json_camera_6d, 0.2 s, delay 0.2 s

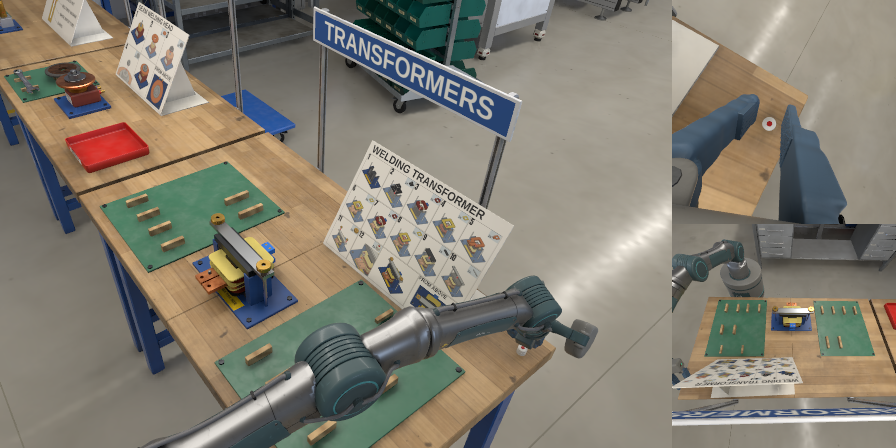R 422 245 1129, 33 43 84, 78 37 -50, 32. Base. Camera 929, 4 -77 -63
{"arm": {"position": [0.422, 0.245, 1.129], "rotation": [0.525, -0.825, 0.210, 0.783, 0.371, -0.499], "gripper": 0.032}, "base": [0.000, 0.000, 0.000]}

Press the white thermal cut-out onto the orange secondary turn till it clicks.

{"arm": {"position": [0.422, 0.259, 1.142], "rotation": [0.524, -0.825, 0.210, 0.783, 0.370, -0.500], "gripper": 0.032}, "base": [0.000, 0.000, 0.000]}
